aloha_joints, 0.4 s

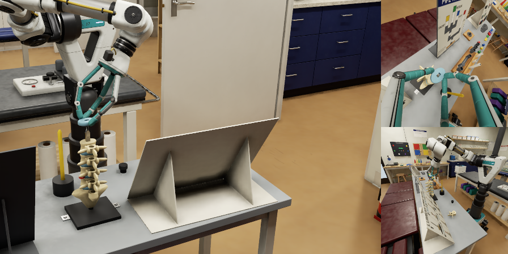R joints 128 31 -123 86 -88 106 35, 569 -300 296, 1 -62 -79, -99 -10 7, 21, tips 0 -38 200, 5 2 199, -6 4 200. Torso joints 316. Base. Camera 1762 -908 849, -71 58 -40, 62 78 4
[2.232, 0.547, -2.145, 1.502, -1.540, 1.857, 0.603, 0.12, 0.000, -0.038, 0.200, 0.005, 0.002, 0.199, -0.006, 0.004, 0.200, 0.316, 0.000, 0.000, 0.000]

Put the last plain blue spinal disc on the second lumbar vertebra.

[2.207, 0.549, -2.150, 1.512, -1.552, 1.836, 0.624, 0.03, 0.000, -0.030, 0.200, 0.004, 0.001, 0.199, -0.002, -0.006, 0.197, 0.316, 0.000, 0.000, 0.000]
